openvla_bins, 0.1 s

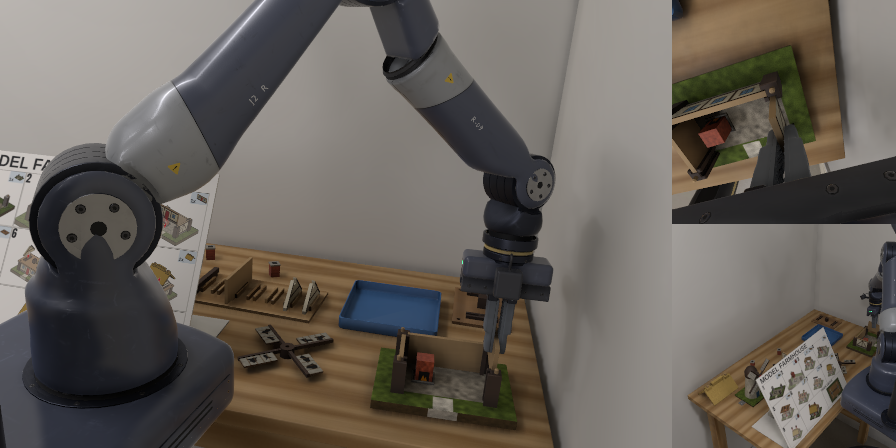R 216 160 809, -8 97 23, 98 11 -14, 5. Base. Camera 1305, 6 -95 -32

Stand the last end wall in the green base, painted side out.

128 129 128 126 128 128 0 128 128 128
